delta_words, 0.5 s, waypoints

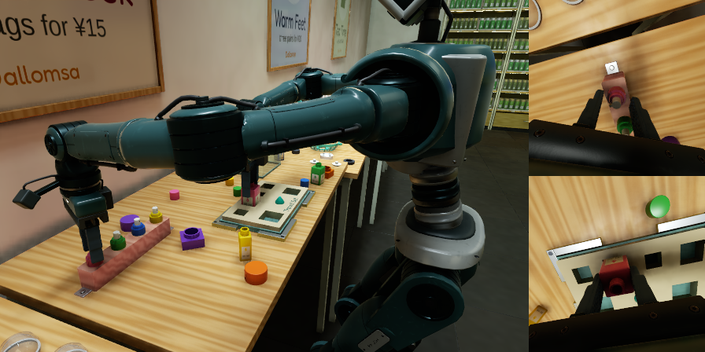R -35 369 848, 0 100 0, 37 0 93, 39. L -317 362 544, 0 100 -2, -65 1 76, 41. Base. Camera 1283, 0 36 93, 100 -1 0

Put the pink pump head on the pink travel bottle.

R down 11 close 5 L down 13
